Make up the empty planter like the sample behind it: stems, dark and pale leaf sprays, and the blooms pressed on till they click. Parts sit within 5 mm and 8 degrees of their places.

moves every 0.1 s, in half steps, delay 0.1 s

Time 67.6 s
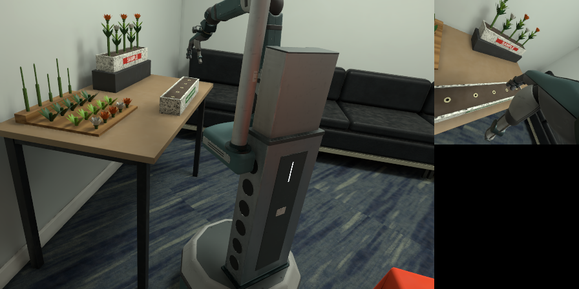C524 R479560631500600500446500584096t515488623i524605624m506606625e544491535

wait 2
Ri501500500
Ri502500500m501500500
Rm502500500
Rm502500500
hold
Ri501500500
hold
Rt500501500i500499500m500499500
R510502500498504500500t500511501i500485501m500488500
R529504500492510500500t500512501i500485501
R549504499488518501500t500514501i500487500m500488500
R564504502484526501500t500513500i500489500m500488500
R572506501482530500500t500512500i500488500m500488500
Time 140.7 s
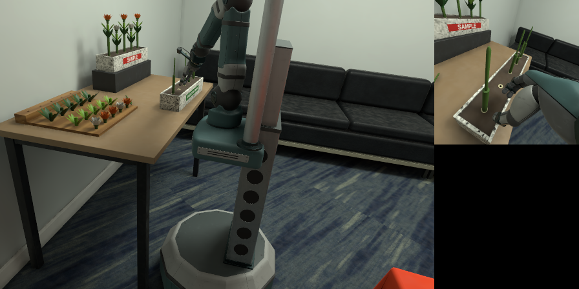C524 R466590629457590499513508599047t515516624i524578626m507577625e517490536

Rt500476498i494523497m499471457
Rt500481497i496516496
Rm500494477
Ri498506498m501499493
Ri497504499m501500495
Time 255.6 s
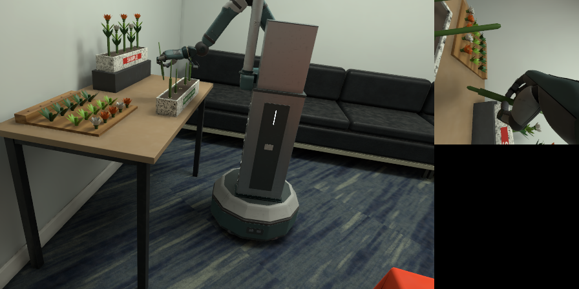C524 R434577658430563533435462435003t518534606i518560607m506544566e541481670

R536480498529490518500
R536482498528490516500
R524490499519494510500
hold
R500500500
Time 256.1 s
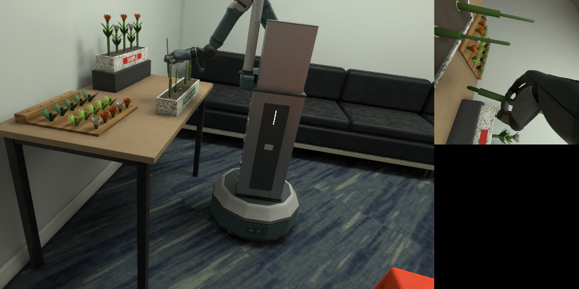C524 R441573658421548539443469424003t518534606i518560607m506544566e545479669

hold
hold
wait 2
Re492496500
Re485492497
R500502500e481492498
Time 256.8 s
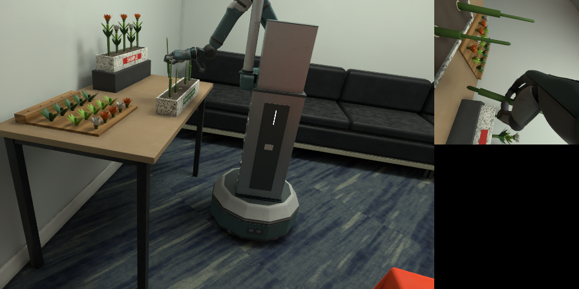C524 R441572658421548539443468424003t518534606i518560607m506544566e543478669

Re481492498
Re479490496
Re475486497
Re472486496
Re471486496
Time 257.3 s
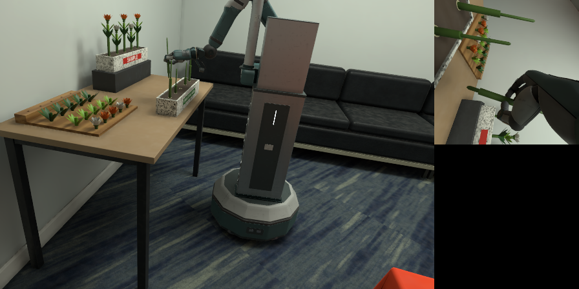C524 R441573658421548539443468424003t518534606i518560607m506544566e538475668

Re471488496
Re471488496
Re471488496
Re471488496
Re471490496
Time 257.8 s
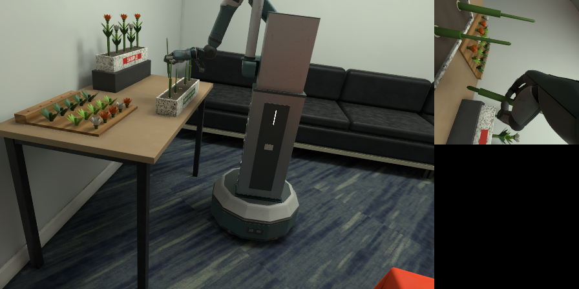C524 R441573658421548539443468424003t518534606i518560607m506544566e530471667

Re472490496
Re472492496
Re474492495
Re477492497
Re479494496
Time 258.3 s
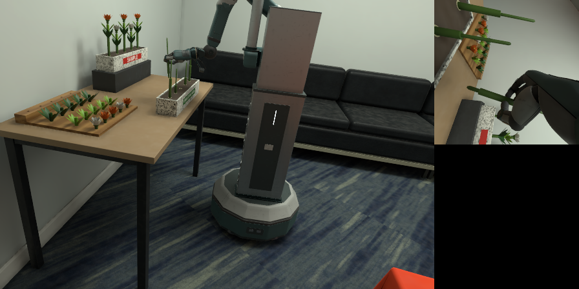C524 R441573658421548539443468424003t518534606i518560607m506544566e523469666

Re483494498
Re485496499
R502498500e489496498
Re491496498
hold
